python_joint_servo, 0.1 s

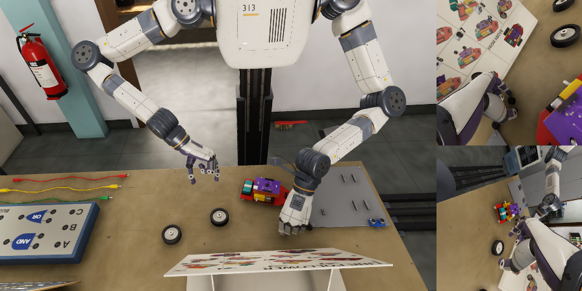R joints 30 70 -67 122 72 -30 -67, 400 -200 107, 48 4 -88, -16 99 -5, 39, tips 15 10 124, 15 84 126, 6 44 74, -10 40 66, -21 39 59. L joints 32 27 -64 91 22 -53 32, 516 49 10, -2 1 -100, -87 49 2, 20, tips 15 -22 124, 16 -71 125, 6 -43 74, -10 -40 66, -21 -39 60. Torso joints 837. Base. Camera 932 -108 771, -72 -5 -70, -1 100 -7
right.servo_j([0.532, 1.224, -1.170, 2.125, 1.258, -0.529, -1.177])
right.gripper.move(0.039)
right.move_thumb(0.015, 0.010, 0.124)
right.move_index(0.015, 0.084, 0.126)
right.move_middle(0.006, 0.044, 0.074)
right.move_ring(-0.010, 0.040, 0.066)
right.move_little(-0.021, 0.039, 0.059)
left.servo_j([0.560, 0.471, -1.120, 1.595, 0.391, -0.921, 0.562])
left.gripper.move(0.020)
left.move_thumb(0.015, -0.022, 0.124)
left.move_index(0.016, -0.071, 0.125)
left.move_middle(0.006, -0.043, 0.074)
left.move_ring(-0.010, -0.040, 0.066)
left.move_little(-0.021, -0.039, 0.060)
torso.move(0.837)
base.move(0.000, 0.000, 0.000)

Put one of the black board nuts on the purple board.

right.servo_j([0.526, 1.212, -1.156, 2.137, 1.191, -0.557, -1.055])
right.move_middle(0.006, 0.044, 0.075)
right.move_little(-0.022, 0.039, 0.059)
left.gripper.move(0.015)
left.move_thumb(0.015, -0.028, 0.124)
left.move_index(0.016, -0.065, 0.125)
left.move_little(-0.022, -0.039, 0.060)
